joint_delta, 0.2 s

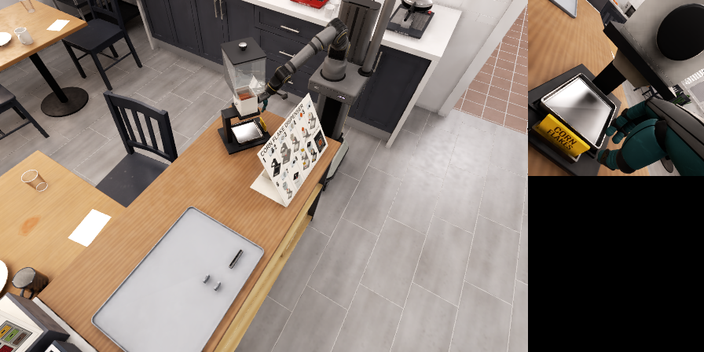R joints -11 38 -33 88 0 23 31, 597 -176 979, 4 -5 -100, 75 -66 6, 18, tips 13 24 105, 20 55 105, 5 55 106. Torso joints 576. Base. Camera 1542 403 1991, -50 -29 -82, -52 86 2

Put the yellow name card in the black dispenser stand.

R504497502503500499495501t500500500i500500501m500500500 B500500500
